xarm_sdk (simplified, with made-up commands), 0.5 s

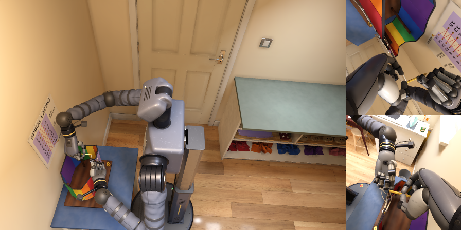R 438 24 409, -35 -12 -93, 3 99 -13, 0, tips 18 37 106, 19 52 108, 6 44 67, -10 41 61, -22 41 54. L 402 35 401, 34 -82 46, -18 42 89, 6, tips 17 -32 106, 18 -63 108, 6 -43 74, -10 -40 66, -21 -39 59. Base. Camera 46 649 1600, -4 -61 -79, -100 -3 7
right.set_servo_cartesian([437.8, 24.0, 409.0, -171.8, -20.1, 175.6])
right.set_gripper_position(0)
right.move_thumb(17.6, 37.5, 106.4)
right.move_index(18.9, 52.5, 108.4)
right.move_middle(6.3, 44.3, 67.1)
right.move_ring(-9.8, 41.4, 60.5)
right.move_little(-21.6, 40.7, 54.3)
left.set_servo_cartesian([402.5, 34.6, 400.6, 62.7, 0.0, 22.6])
left.set_gripper_position(50)
left.move_thumb(17.2, -32.1, 106.3)
left.move_index(17.8, -62.6, 107.9)
left.move_middle(5.8, -42.9, 74.3)
left.move_ring(-10.1, -40.0, 66.2)
left.move_little(-21.1, -39.3, 59.5)
base.move(0.0, 0.0, 0.0)

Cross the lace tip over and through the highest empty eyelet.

right.set_servo_cartesian([437.6, 24.1, 409.2, -171.8, -20.1, 175.6])
right.move_thumb(18.0, 40.4, 105.2)
right.move_index(20.0, 48.5, 106.3)
right.move_middle(6.2, 44.5, 67.4)
right.move_ring(-9.9, 41.4, 60.7)
right.move_little(-20.7, 40.7, 53.7)
left.set_servo_cartesian([406.4, 25.8, 405.8, 62.4, 1.0, 24.6])
left.set_gripper_position(51)
left.move_index(17.7, -62.4, 107.8)
left.move_middle(5.7, -43.1, 74.6)
left.move_ring(-10.3, -40.0, 65.4)
left.move_little(-21.6, -39.3, 59.7)
base.move(-0.1, 0.0, 0.0)
